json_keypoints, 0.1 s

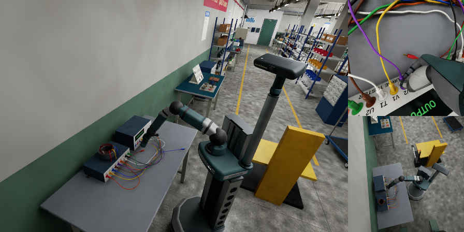R 463 -516 53, 8 -85 -51, 45 49 -75, 0, tips 17 37 123, 16 58 124, 7 45 63. Base. Camera 698 741 1108, -33 -79 -51, -94 34 8
{"arm": {"points": [453.0, -413.4, 114.9, 458.6, -520.7, 60.6, 467.5, -510.9, 45.7], "thumb": [16.6, 37.3, 123.5], "index": [16.0, 57.7, 124.4], "middle": [6.9, 45.0, 62.6]}, "base": [0.0, 0.0, 0.000]}

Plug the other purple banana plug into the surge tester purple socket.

{"arm": {"points": [457.8, -419.3, 115.6, 463.4, -526.7, 61.5, 472.4, -516.9, 46.6], "thumb": [18.6, 65.8, 110.7], "index": [22.0, 29.7, 110.4], "middle": [6.8, 45.0, 63.5]}}
